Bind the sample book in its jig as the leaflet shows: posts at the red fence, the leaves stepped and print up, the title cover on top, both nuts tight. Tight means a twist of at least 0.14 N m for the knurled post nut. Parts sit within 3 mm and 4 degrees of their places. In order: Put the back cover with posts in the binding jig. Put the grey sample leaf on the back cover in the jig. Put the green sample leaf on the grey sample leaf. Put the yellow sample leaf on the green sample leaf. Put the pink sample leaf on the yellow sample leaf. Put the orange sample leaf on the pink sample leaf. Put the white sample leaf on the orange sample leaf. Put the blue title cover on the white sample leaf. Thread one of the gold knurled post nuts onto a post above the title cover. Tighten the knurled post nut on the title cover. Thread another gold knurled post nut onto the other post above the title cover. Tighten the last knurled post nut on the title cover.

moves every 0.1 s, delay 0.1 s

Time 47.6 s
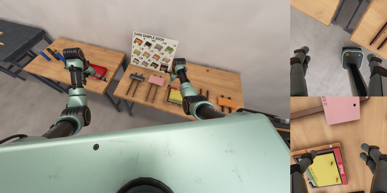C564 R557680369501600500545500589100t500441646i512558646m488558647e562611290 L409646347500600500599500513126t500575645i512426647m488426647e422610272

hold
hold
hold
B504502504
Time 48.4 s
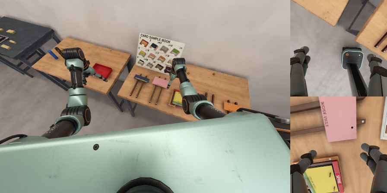C564 R555680371500600501545499590100t500441645i512558646m488558646e558611293 L408645348499600500599501513126t500575645i512426647m488426647e419610275

B520515524
hold
hold
hold
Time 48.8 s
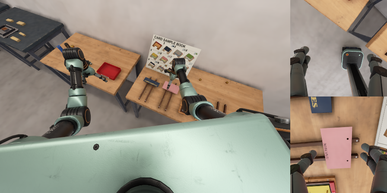C565 R558680368502600500545500590100t500441645i512558646m488558646e565611286 L410647345501600499599499513126t500575645i512426647m488426647e426610268

hold
hold
hold
hold
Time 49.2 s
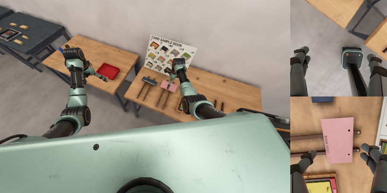C564 R556680371500600501545499590100t500441645i512558646m488558646e560611291 L408646348500600500599500513126t500575645i512426647m488426647e421610273

hold
hold
hold
R503512496t500503500i500497500m500498500
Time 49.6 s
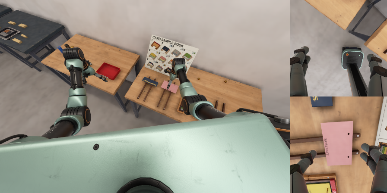C564 R556680369501600500545499590100t500441645i512558646m488558646e562611290 L409646347500600500599500513126t500575645i512426647m488426647e422610272

R503526497t500507501i500495501m500495501 L499500501
R502527498t500503500i500498500m500498500
R502521499t500499500
R501513498i500501500
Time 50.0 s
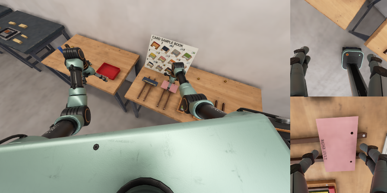C564 R557688369501600500545500590093t500445646i512555647m488555647e562610291 L409646348500600500599500513126t500575645i512426647m488426647e422610272

R501506498t500499500
hold
R500499498
Rt500505500i500496500m500495500
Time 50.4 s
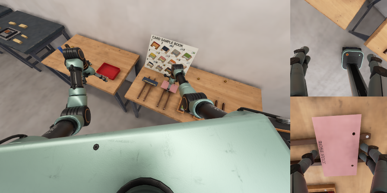C564 R557693369501600500545500590096t500443646i512556647m488556646e561610292 L409646347500600500599500513126t500575645i512426647m488426647e422610272

Rt500508500m500496500
Rt500504500
Rt500499500i500497500m500497500
Rt500496500i500495500m500499500
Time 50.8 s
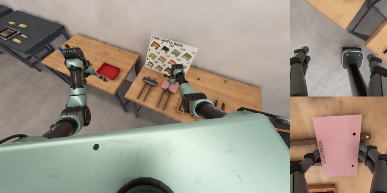C564 R557693369501600500545499590087t500448646i512553646m488553646e561610292 L409646347500600500599500513126t500575645i512426647m488426647e422610272

Ri500495500
Ri500495500
Rt500504500i500498500m500497500
Rt500508500i500497500m500495500
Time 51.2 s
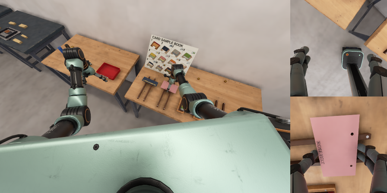C564 R557693369501600500545499590088t500444646i512548646m488551646e561610292 L409646347500600500599500513126t500575645i512426647m488426647e422610272

hold
R500498499i500494500m500495500
R500493499
R501486498
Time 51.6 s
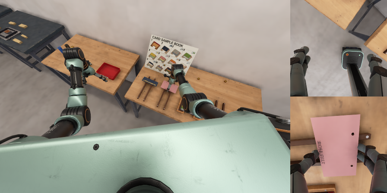C564 R557693369501600500545499590085t500447645i512549646m488549646e561610292 L409646347500600500599500513126t500575645i512426647m488426647e422610272

R504477494500499500500t500506500
R508472488
R516480476
R524491466
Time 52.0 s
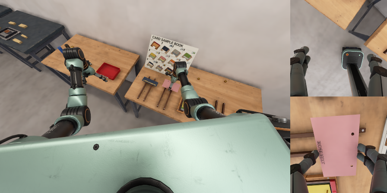C564 R560683365501600501544499590085t500447645i512549646m488549646e564613287 L409646347500600500599500513126t500575645i512426647m488426647e422610272

R529497460500499501500
R529500460
R529501460499499500500
R529501461
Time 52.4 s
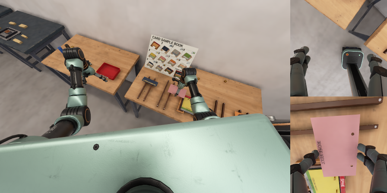C564 R572682349500600501543499590085t500447645i512549646m488549646e576620271 L409646347500600500599500513126t500575645i512426647m488426647e422610272

R528501462
R527501461
R528501460499499500500
R527501462
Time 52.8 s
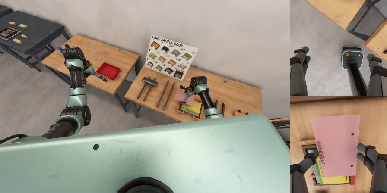C564 R585682333500600501542499591085t500447645i512549646m488549646e592619255 L409646348500600500599500513126t500575645i512426647m488426647e422610272

R524501467
R519500474
R512499482500499501500
R506499490
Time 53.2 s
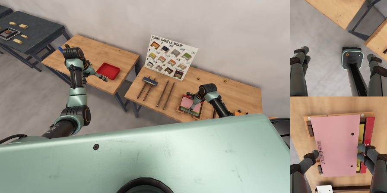C564 R594683320500600500541500591085t500447645i512549646m488549646e606612243 L408646348500600500599500513126t500575645i512426647m488426647e422610273

R503499495
hold
hold
hold
hold
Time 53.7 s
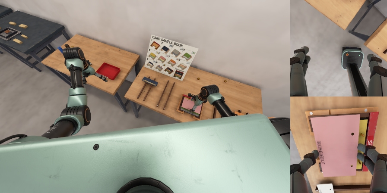C564 R596683318500600500541500591085t500447645i512549646m488549646e610609241 L409646348500600500599500513126t500575645i512426647m488426647e422610273

R499499499
R499499500
R499499500
hold
hold
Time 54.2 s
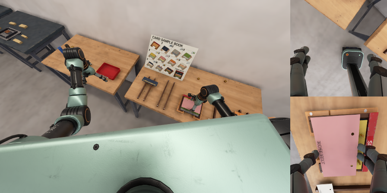C564 R595683318500600500541500591085t500447645i512549646m488549646e610609241 L409646348500600500599500513126t500575645i512426647m488426647e422610273

R504499504500501499500t500508500i500493500m500495500
R508500508t500510500i500491500m500493500
R508501509
R507502507
